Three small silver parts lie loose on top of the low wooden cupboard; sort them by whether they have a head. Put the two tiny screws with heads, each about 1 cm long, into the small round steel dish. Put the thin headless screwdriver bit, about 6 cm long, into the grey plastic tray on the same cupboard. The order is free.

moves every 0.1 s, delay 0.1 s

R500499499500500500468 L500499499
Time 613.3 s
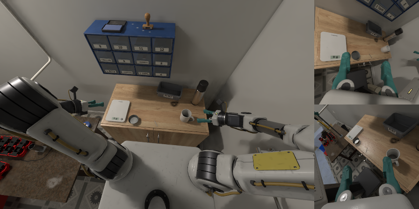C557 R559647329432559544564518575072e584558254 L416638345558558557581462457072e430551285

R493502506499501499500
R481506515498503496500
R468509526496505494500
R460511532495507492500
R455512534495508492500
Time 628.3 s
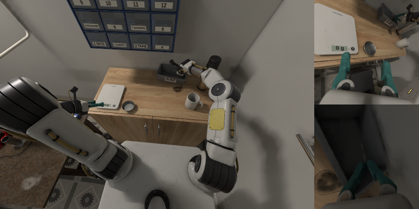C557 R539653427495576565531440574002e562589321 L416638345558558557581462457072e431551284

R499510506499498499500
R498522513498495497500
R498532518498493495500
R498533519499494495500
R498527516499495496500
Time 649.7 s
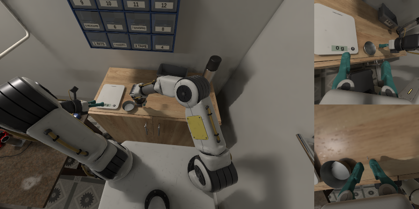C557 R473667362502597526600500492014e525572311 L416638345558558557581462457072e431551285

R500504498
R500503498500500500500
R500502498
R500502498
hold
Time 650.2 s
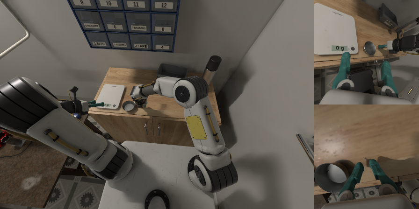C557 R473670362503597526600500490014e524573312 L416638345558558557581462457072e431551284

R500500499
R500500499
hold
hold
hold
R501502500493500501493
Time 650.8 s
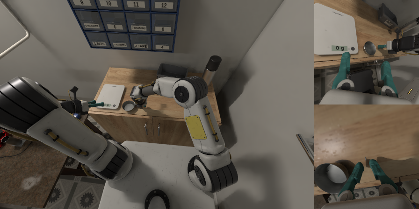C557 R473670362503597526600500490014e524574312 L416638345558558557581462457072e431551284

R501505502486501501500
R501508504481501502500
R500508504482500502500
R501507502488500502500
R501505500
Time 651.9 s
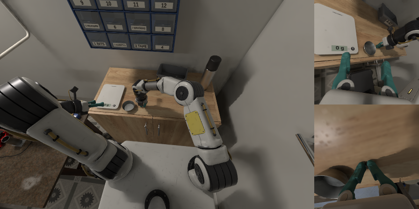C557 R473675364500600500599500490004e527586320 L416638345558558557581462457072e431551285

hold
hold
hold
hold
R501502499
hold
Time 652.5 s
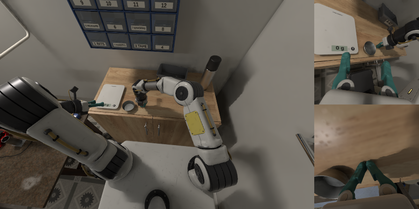C557 R473676364500600500599500490000e527586320 L416638345558558557581462457072e431551285

hold
R501502499500500500506
hold
hold
hold
hold
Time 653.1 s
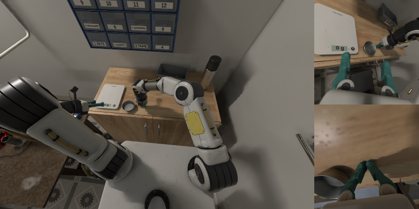C557 R473676364500600500599500490000e527586320 L416638345558558557581462457072e431551285

hold
R501502499500500500510
R501502499500500500508
hold
hold
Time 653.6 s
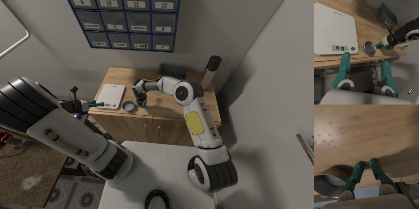C557 R472675364499600500599501490013e527586320 L416638345558558557581461457072e431551285

R504500498501500499500e497496497
R503493497504500499500
R502489496508500499500
R501489496512500499500
R500493495514500499500
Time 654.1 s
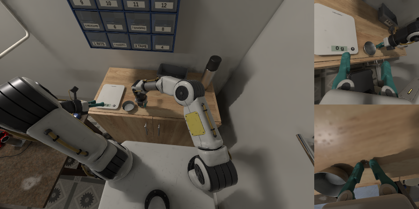C557 R473673363501600505599500490014e526582317 L416638345558558557581461456072e431551284

R500495495515500499500
R500495496513500499500
hold
R501497499
R502498500
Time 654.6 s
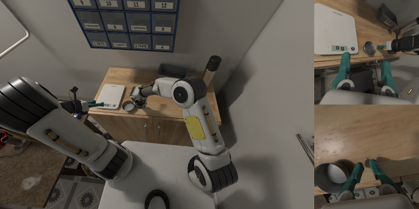C557 R472671361502597526599500490014e523574311 L416638345558558557581461457072e431551285

R501497500
hold
hold
hold
R501503501493499500493
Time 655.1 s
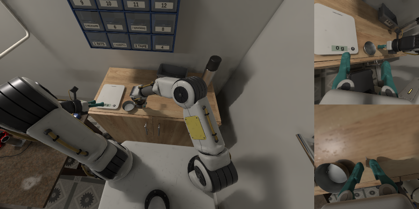C557 R473670362502597526599500490014e523574311 L416638345558558557581462457072e431551285

R501506502486497500500
R501508504481496501500
R501507504482496502500
R501506502488498502500
R501506500
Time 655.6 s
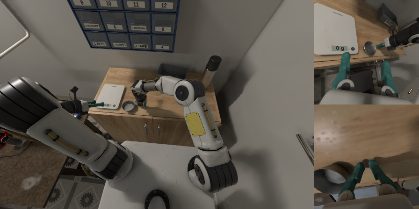C557 R473673363501600504600499494005e526583318 L416638345558558557581462457072e431551284

R500506498
R501505499
R501503499
hold
hold
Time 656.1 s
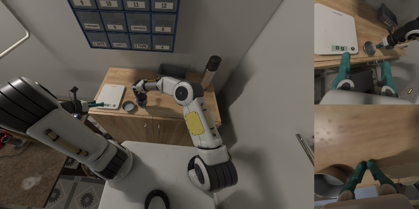C557 R473676364500600500600500495004e527586320 L416638345558558557581462457072e431551285

R501503499500500500495
hold
hold
hold
R501502499
hold
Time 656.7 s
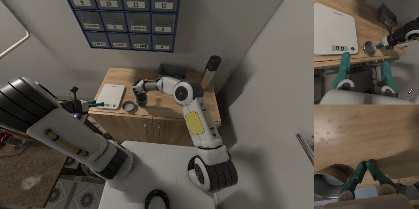C557 R473676364500600500600500495000e527586320 L416638346558558557581462457072e431551285

hold
hold
R501502499500500500506
hold
hold
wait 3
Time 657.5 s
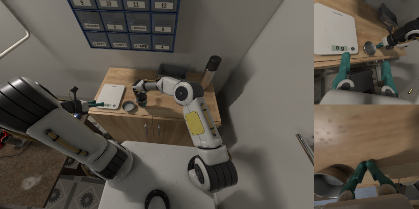C557 R473676363500600500600500495001e527586320 L416638345558558557581462457072e431551285

hold
R501502499500500500510
R501502499500500500508
hold
hold
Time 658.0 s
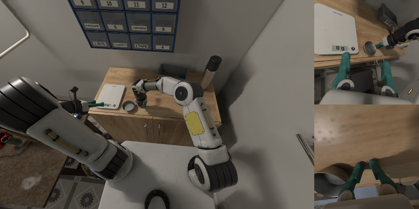C557 R472675363500600500600500495013e527586320 L416638345558558557581461457072e431551285

R504500498501500499500
R503493497504500499500
R502489496508500500500
R501489495512500500500
R500493495514500499500
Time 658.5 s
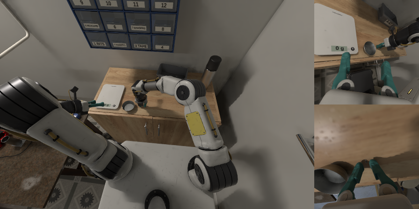C557 R473673362500600505600500495014e527582318 L416638345558558557581461457072e431551284

R500495495516500499500
R500496497513500499500
R501496498
hold
R501498499
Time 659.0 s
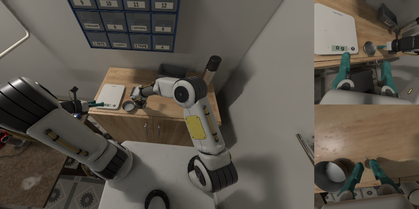C557 R473671361502597526600500495014e524574312 L416638345558558557581461457072e431551285

R501498499
hold
R501498499
hold
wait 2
R501503502493499501493
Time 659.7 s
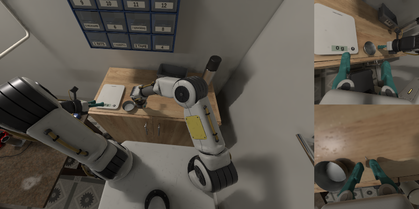C557 R473670361502597526600499495014e524574312 L416638345558558557581462457072e431551285

R501506504486499501500
R501508506481499501500
R501507505482498501500
R501506502488498502500
R501506500
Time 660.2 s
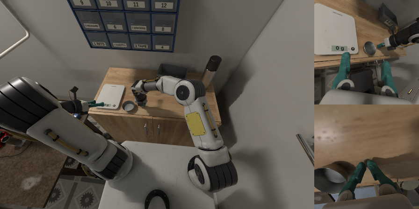C557 R473673363501600507600499496004e527583319 L416638345558558557581462457072e431551284

R501506498
R501506499
hold
hold
hold
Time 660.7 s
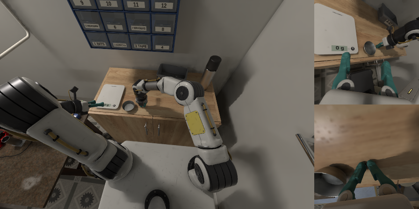C557 R473676364499600500600501498004e527586320 L416638345558558557581462457072e431551285

R501503500500501500495
hold
hold
hold
hold
R501503499
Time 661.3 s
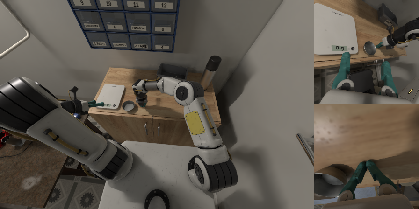C557 R473676364500600500600500497000e527586320 L416638346558558557581462457072e431551285

hold
hold
R501503499500500500510
R501503499500500500508
hold
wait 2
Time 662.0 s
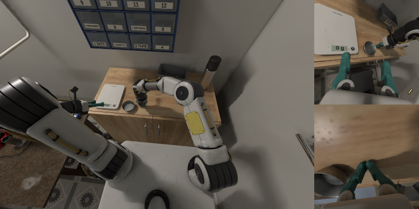C557 R472676364499600500600501497003e527586320 L416638345558558557581462457072e431551285

R505504499500500499500
R505500499501500500500
R504493498504500500500
R503489497508500500500
R501489495512500500500e495477486
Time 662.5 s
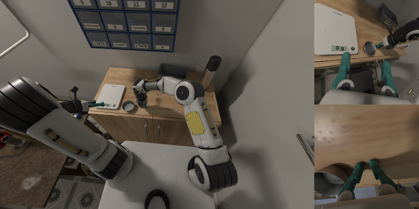C557 R473675363499600502600501497014e528585319 L416638345558558557581461457072e431551284

R500493494514500499500
R500495495516500499500
R500495496513500499500
R501496498
R501497499
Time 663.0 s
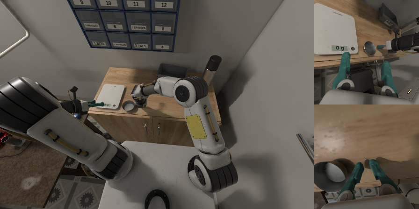C557 R473671362500597523600501498014e524574312 L416638345558558557581461457072e431551284

hold
R501498499
R501498499
hold
hold
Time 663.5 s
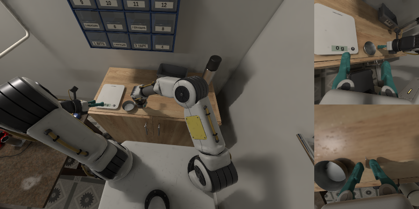C557 R473670362500597526600500498014e524573311 L416638345558558557581462457072e431551284

R500502501493500500493
R500505503486501500500
R501507505481501501500
R501507504482501501500
R501506501489500501500
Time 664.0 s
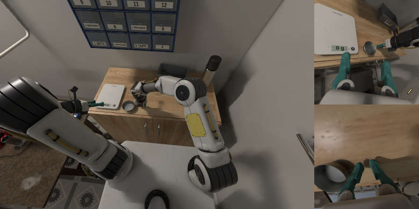C557 R473672363501599510600500497014e526580316 L416638345558558557581462457072e431551284

R501506499
R500505498
R501505499500500500500
R501503500
hold
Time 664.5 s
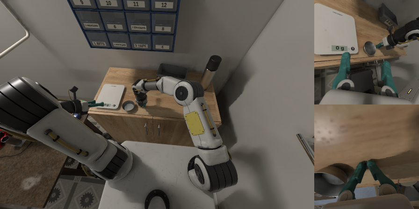C557 R473675363500600500600500497004e527585319 L416638345558558557581462457072e431551284

hold
R501501500500500500495
hold
hold
hold
hold
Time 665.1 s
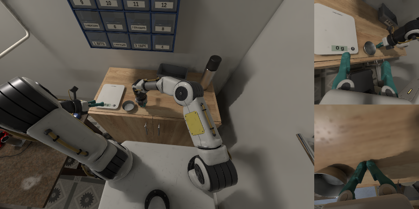C557 R473675364500600500600500497001e526586320 L416638345558558557581462457072e431551285

hold
hold
hold
R501501499500500500508
hold
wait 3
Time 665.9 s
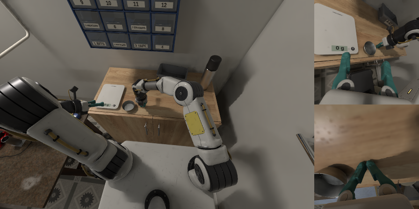C557 R473675364500600500600500497001e527586320 L416638345558558557581462457072e431551285

hold
R501499499
R501498499
R501496499
R501494499501500500500
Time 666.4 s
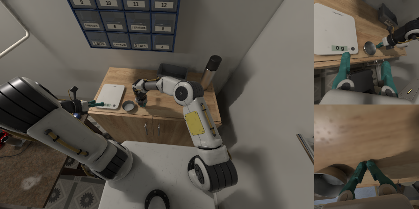C557 R473675363500600500600500497001e527586319 L416638345558558557581461457072e431551284

R501493499505500500500
R500492498508500500500
R500491496512500500500
R501491495513500500500
R501493495509500500500
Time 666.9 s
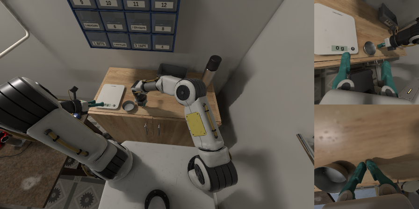C557 R472672363500599512600500497001e527580317 L416638345558558557581461457072e431551284

hold
hold
hold
hold
R497493499501498501500
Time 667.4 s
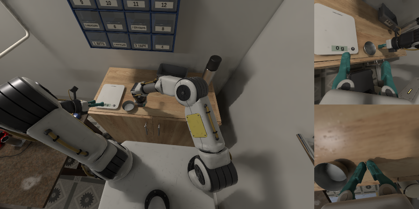C557 R473671362500599517600500497001e526576314 L416638345558558557581461457072e431551284

R493487499502496501500
R487487498504492503500
R482491497506488505500
R478494497507485507500
R476494497507484507500
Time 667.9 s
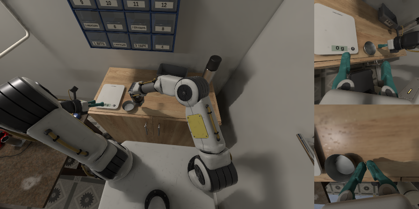C557 R466666362493597523599505510001e526574313 L416638345558558557581462457072e431551284

R474496496507484507500
R473497496507484507500
R472498496506485507500
R474499496506487506500
R483500497504492504500
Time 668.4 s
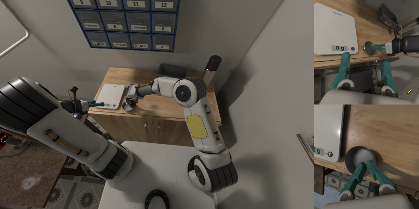C557 R453665361476593529592513536001e524575313 L416638345558558557581462457072e431551284

hold
hold
hold
hold
R500506500501500501500
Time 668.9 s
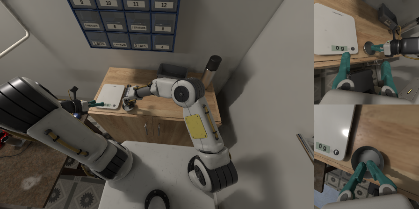C557 R450665360472591530590514541001e523576313 L416638345558558557581462457072e431551284

R499513500e492505500
R498516500502499502500
R498513500
R500508500
hold
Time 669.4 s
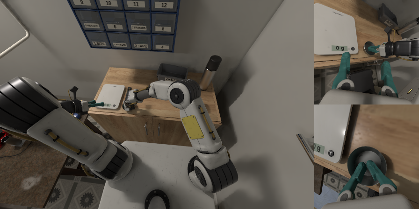C557 R449672361470590531589515542001e520578313 L416638345558558557581462457072e431551284

hold
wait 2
R501499499500500500510
R501499499500500500505
hold
hold
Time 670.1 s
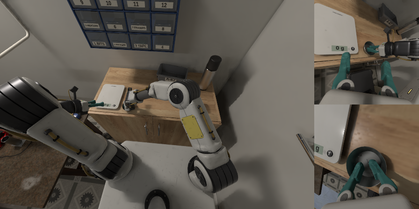C557 R449672361470590532589515542012e520579313 L416638345558558557581462457072e431551284

hold
hold
hold
hold
hold
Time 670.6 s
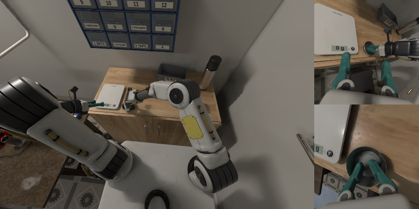C557 R449672361470590532589515542011e520579313 L416638345558558557581462457072e431551284

hold
hold
hold
R503487496
R507475493500500500529
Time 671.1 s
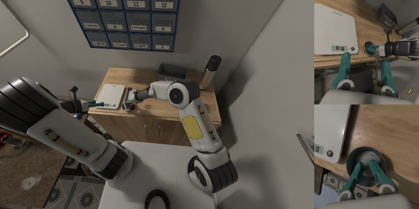C557 R449672361470590531589515542011e520579313 L416638345558558557581462457072e431551284

R513464487
R518460481
R524461474500500500500
R528465470
R527471471
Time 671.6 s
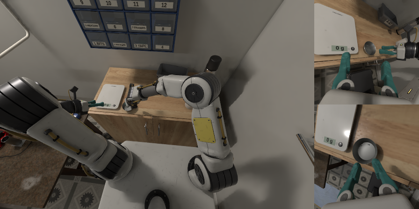C557 R456656354470590532589515542025e529565306 L416638345558558557581461456072e431551284

R522478476
R513488485
hold
R501499498
R501499499
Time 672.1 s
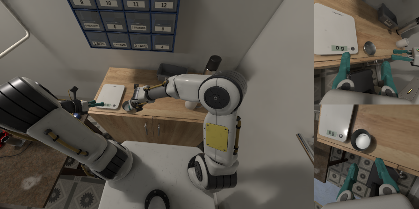C557 R464647345470590532589515542040e536555296 L416638345558558557581461457072e431551285

hold
hold
hold
hold
hold
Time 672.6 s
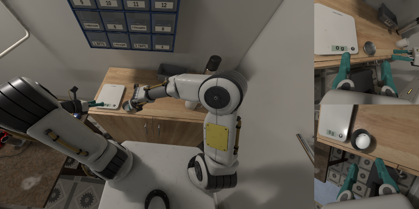C557 R464647345470590532589515542040e536555296 L416638345558558557581462457072e431551285

hold
hold
hold
hold
hold
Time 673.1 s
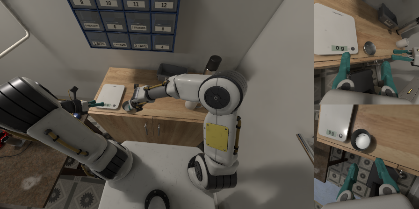C557 R464647345470590532589515542040e536555296 L416638345558558557581462457072e431551285

done
